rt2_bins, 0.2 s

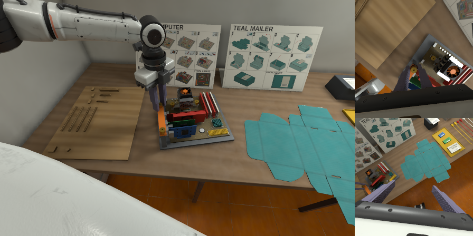R 369 -219 389, 42 3 -91, -34 -92 -19, 128. L 489 256 119, -1 1 -100, 96 -26 -1, 28. Base. Camera 140 30 530, 59 26 -77, 40 -92 0

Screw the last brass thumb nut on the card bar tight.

0 128 128 128 128 128 128 0 128 128 128 128 128 209 200 128 128 128
